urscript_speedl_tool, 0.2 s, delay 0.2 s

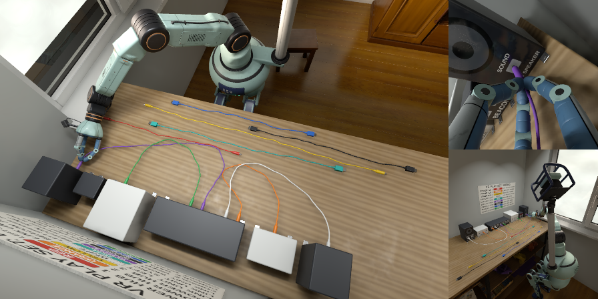R -613 827 354, -28 37 -89, 12 93 35, 0, tips 0 -6 147, 7 4 148, -8 4 148. Base. Camera 1649, -5 91 41, 100 6 0

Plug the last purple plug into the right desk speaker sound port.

speedl(in_tool([-0.006, -0.016, 0.025, 0.00, 0.00, 0.00]), a=5)
rq_move(255)
set_thumb([0.000, 0.000, 0.000])
set_index([0.000, 0.000, 0.000])
set_middle([0.000, 0.000, 0.000])
set_base([0.000, 0.000, 0.00])
